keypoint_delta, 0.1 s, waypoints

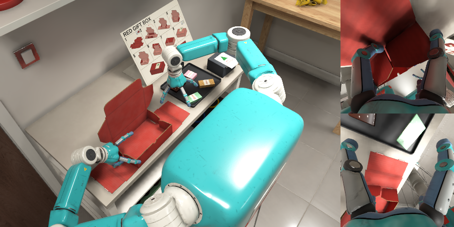R 24 920 887, 15 99 -4, 45 -10 -89, 126, tips 0 -90 112, 90 0 112, 0 90 112, -90 0 112. L -205 976 618, 52 68 52, -77 10 63, 126, tips 0 82 118, 45 0 123, 0 -83 116, -84 0 117. Base. Camera 1901, -1 76 64, 100 2 0

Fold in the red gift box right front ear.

R506502507514510482460490464t500500500i500500500m500502499r500500500 L501505500499498500500500500t500499501i516500499m500508504r500500499 B500500500
